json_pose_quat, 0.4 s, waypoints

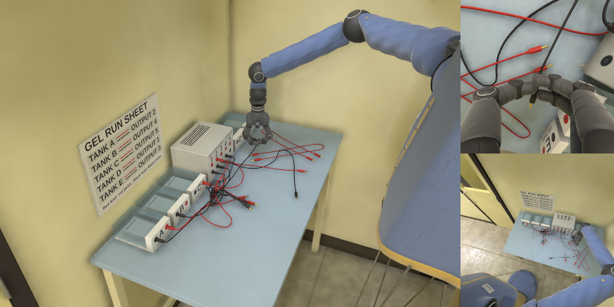R 812 -523 57, 0 1 -100, 92 40 0, 0, tips 0 -11 159, 15 0 158, -15 10 161. Base. Camera 136 843 1016, 43 -71 -55, -86 -51 -2
{"arm": {"position": [0.812, -0.523, 0.057], "rotation": [0.002, -0.550, -0.835, -0.002], "gripper": 0.000, "thumb": [0.000, -0.011, 0.159], "index": [0.015, 0.000, 0.158], "middle": [-0.015, 0.010, 0.161]}, "base": [0.000, 0.000, 0.000]}

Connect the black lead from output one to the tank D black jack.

{"arm": {"position": [0.827, -0.519, 0.058], "rotation": [0.005, -0.269, -0.963, -0.002], "thumb": [0.000, -0.003, 0.154], "index": [0.015, -0.001, 0.157], "middle": [-0.015, 0.002, 0.157]}, "base": [0.000, 0.000, -0.001]}
